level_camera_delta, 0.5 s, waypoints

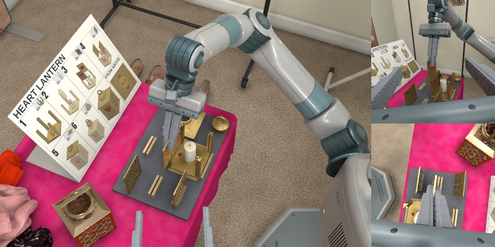R -37 919 553, -15 93 -34, -92 -1 39, 2. L -22 834 328, -2 7 100, 99 -10 2, 128. Base. Camera 1150, 1 83 56, 100 -1 0

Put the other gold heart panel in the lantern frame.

R592508550500500499498 L500500501500500500500 B500500500
